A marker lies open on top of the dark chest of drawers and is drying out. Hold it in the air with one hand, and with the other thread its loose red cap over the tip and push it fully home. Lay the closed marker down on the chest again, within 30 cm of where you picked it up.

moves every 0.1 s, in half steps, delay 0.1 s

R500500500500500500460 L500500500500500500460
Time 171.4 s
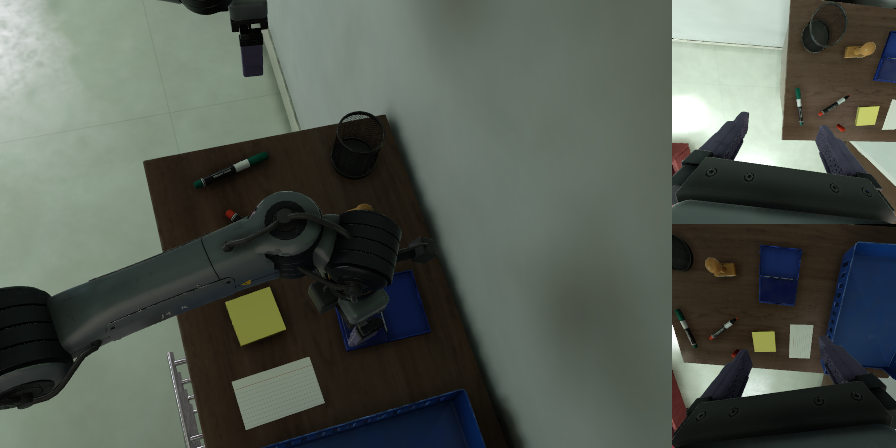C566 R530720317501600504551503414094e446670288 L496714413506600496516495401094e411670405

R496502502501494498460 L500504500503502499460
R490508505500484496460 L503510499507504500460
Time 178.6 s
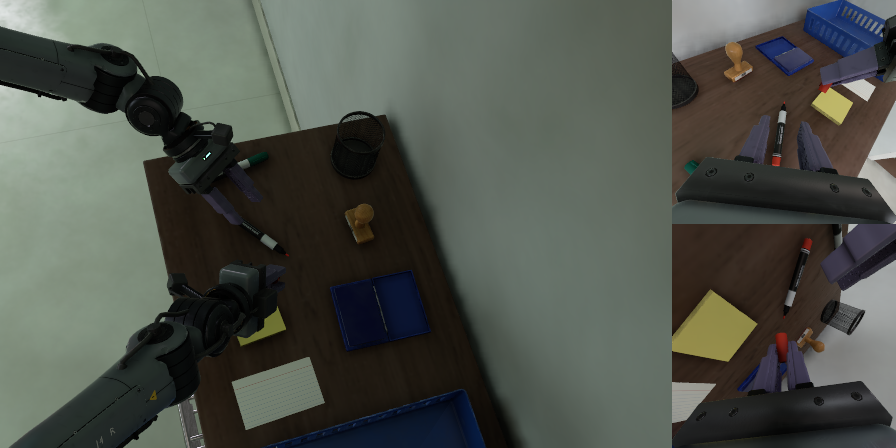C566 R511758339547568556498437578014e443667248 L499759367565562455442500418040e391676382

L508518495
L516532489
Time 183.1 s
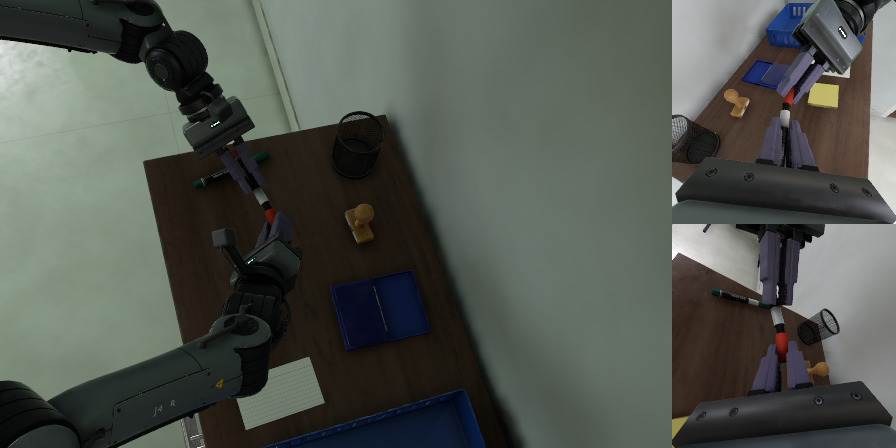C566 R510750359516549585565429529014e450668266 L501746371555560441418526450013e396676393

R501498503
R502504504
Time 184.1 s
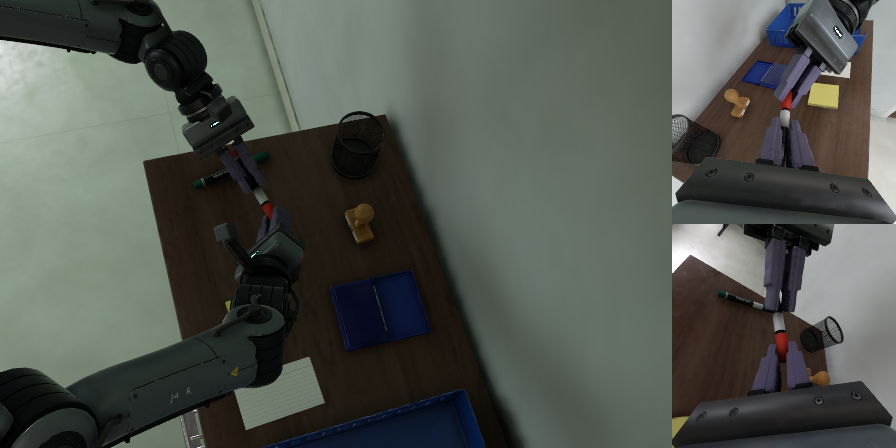C566 R510749361509551585561429536014e455666269 L501746371555560441418526449013e396676393

L500500500
hold
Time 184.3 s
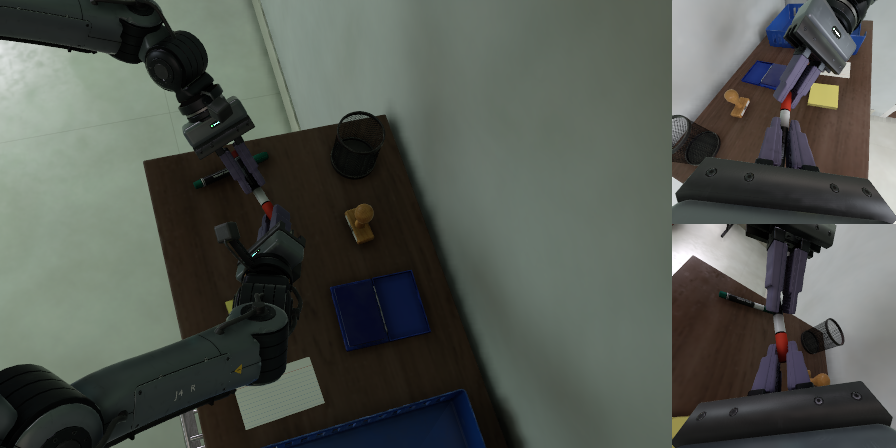C566 R510749361508551585560429537014e455666269 L501746371555560441418526450013e396676393

R499500502
R491500513500498500500 L500500500498500499500
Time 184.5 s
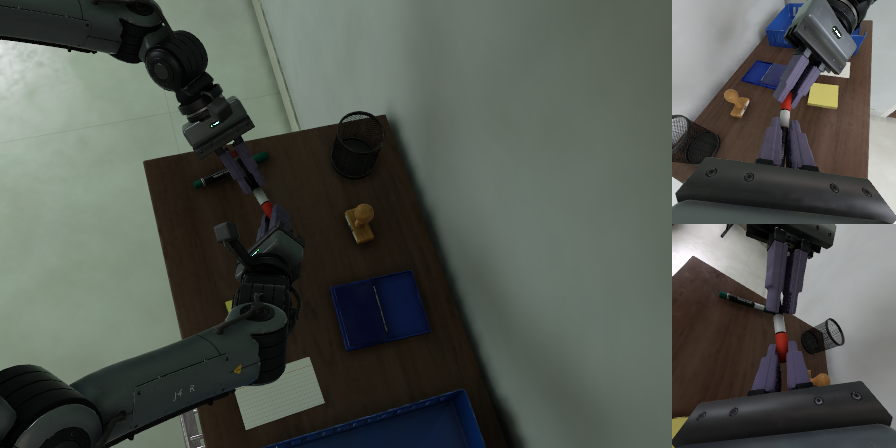C566 R509749361508551585560429537014e455666269 L501746371555560441418526450013e396676393

R484500525502498501500 L500500500497500498500
R480500532503496502500
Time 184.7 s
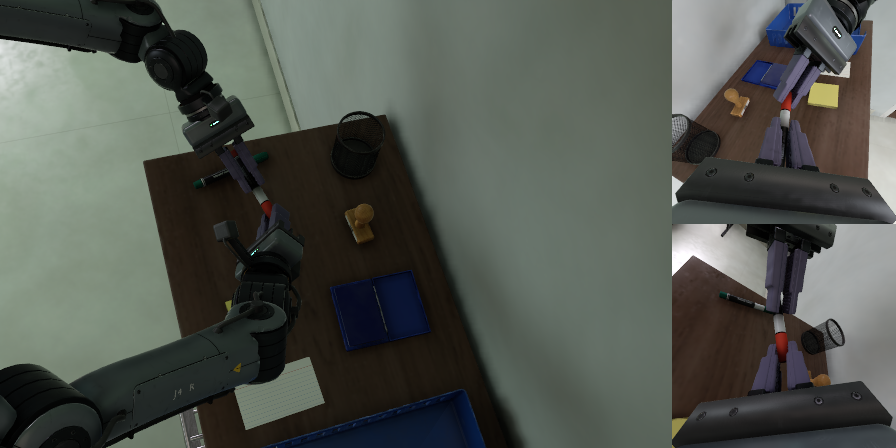C566 R509750362508552585560429537014e455666269 L501746372555559441418526449013e396676393

R476498534 L504498490497502498500
R477496533
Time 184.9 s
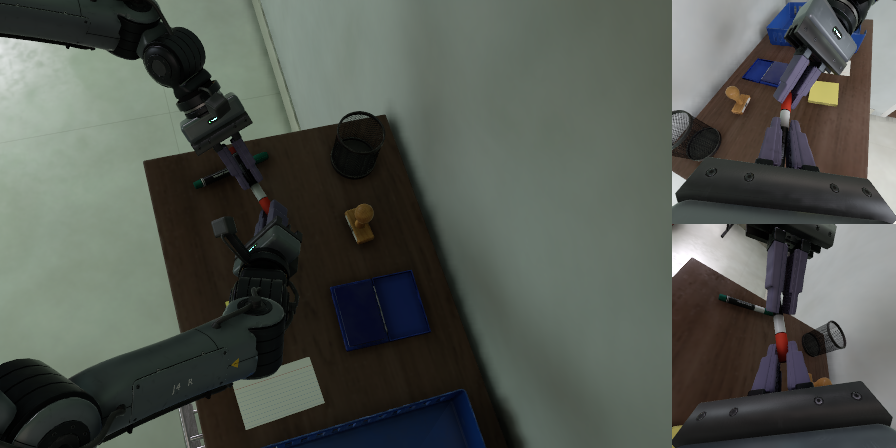C566 R508750364508552585560429537014e454666271 L500746373555560441418525449013e395676394

R477496533e504500512 L509496482
R479496529505494503500
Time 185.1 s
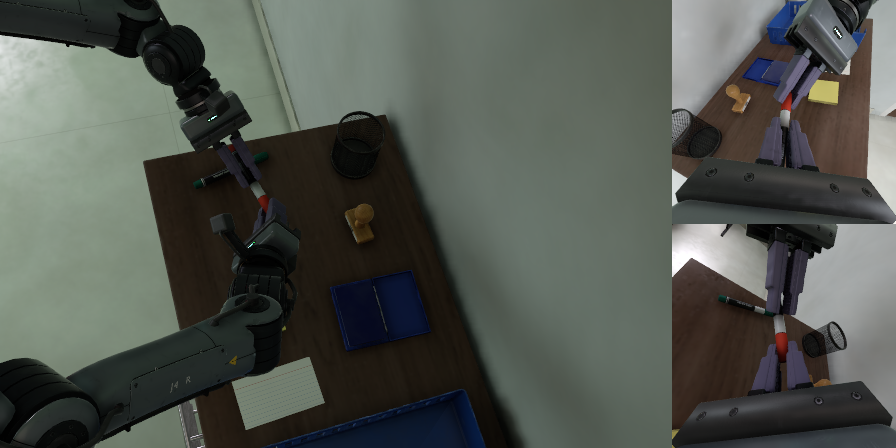C566 R508750365508552585561430537014e454666270 L499747374554560442418525449013e395676394

hold
hold
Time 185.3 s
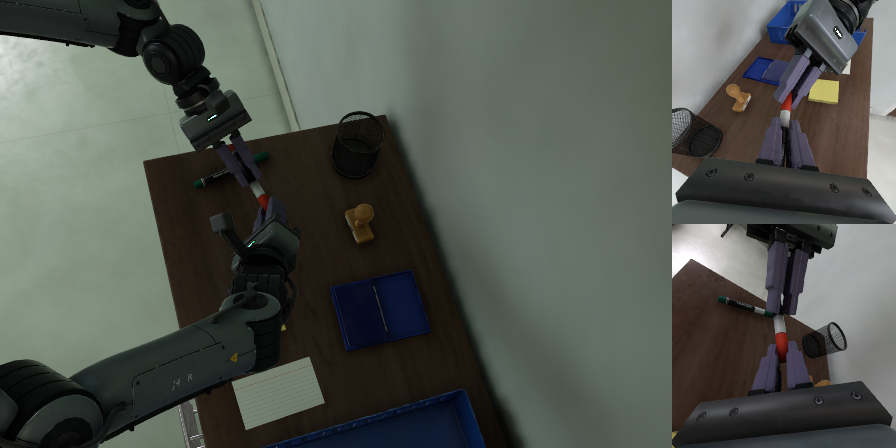C566 R508750365508552585560430537014e455666270 L500746374555560442418525449013e395676394

hold
R488496511503496502500
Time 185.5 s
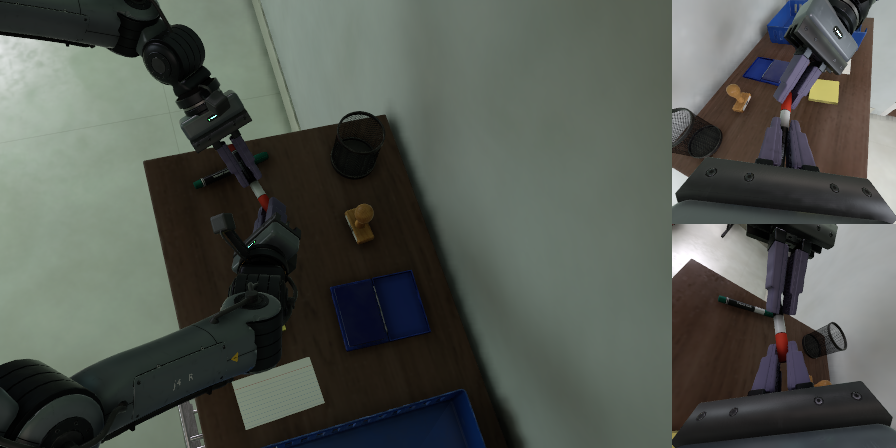C566 R508750365508552585560430537014e455666271 L500746374554560442418525449013e395676394

R498496496502498501500 L511496476498502496500
R507498485 L511496479
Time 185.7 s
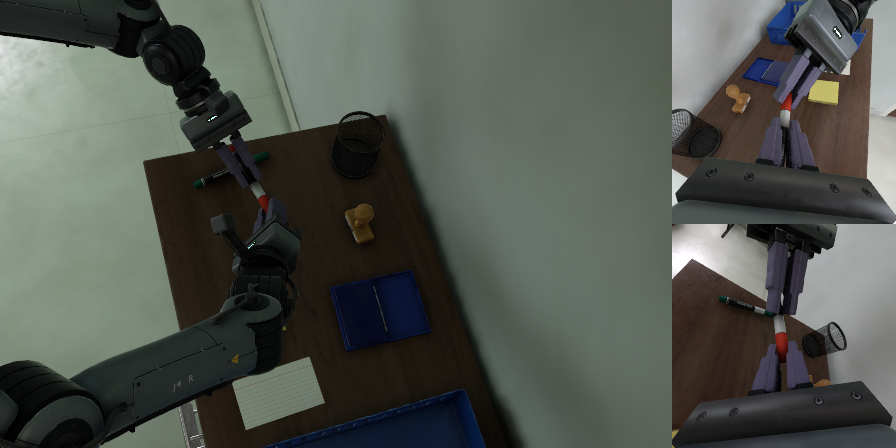C566 R508750364508552585560429537014e455666270 L500746373555560441418526449013e395676394

R509498482500500500500 L506498487498500499500
R509500487
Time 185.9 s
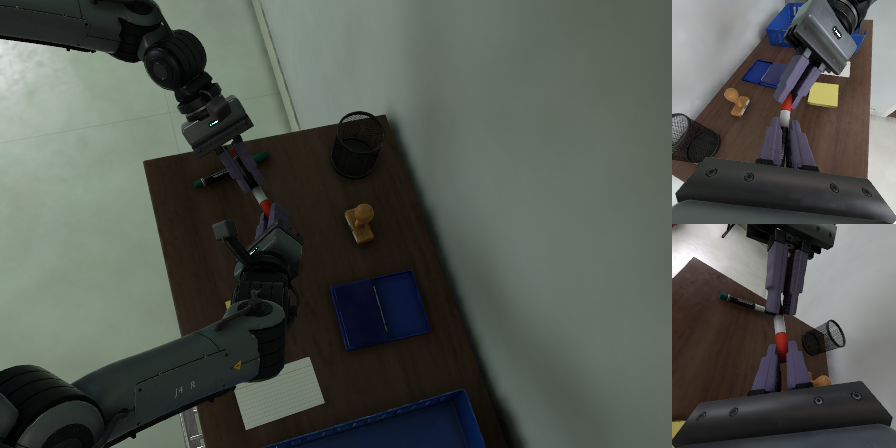C566 R509750362508551586560429537014e455665269 L501746371555560441418526449013e396676393

L500500500
hold
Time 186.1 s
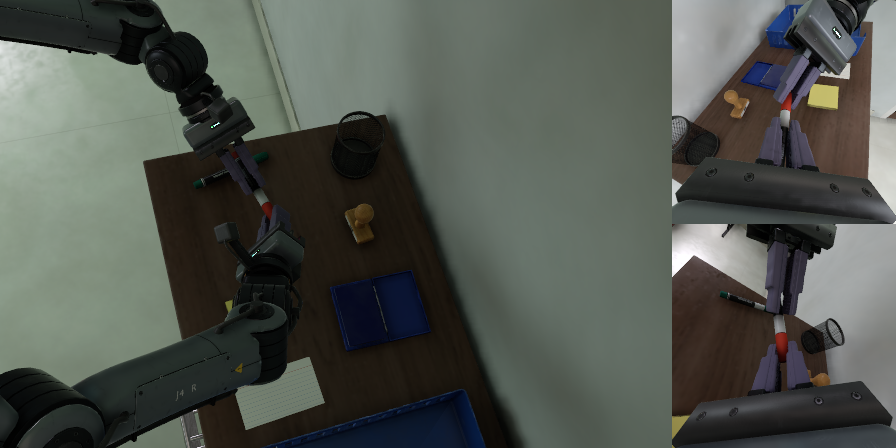C566 R510749361508551585560429537014e456665269 L501746370555559441418526449013e396676393

hold
R500500500500500500528
R499500502
